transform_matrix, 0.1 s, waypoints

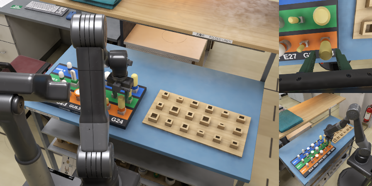R 467 90 989, 0 0 -100, -1 -100 0, 47. Base. Camera -411 -335 1997, 66 25 -71, 36 -93 1
matrix: 1.000 -0.008 0.001 0.467 -0.008 -1.000 0.001 0.090 0.001 -0.001 -1.000 0.989; gripper: 0.047
base: 0.000 0.000 0.000

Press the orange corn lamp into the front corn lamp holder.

matrix: 1.000 -0.009 0.000 0.465 -0.009 -1.000 0.004 0.096 0.000 -0.004 -1.000 1.067; gripper: 0.087
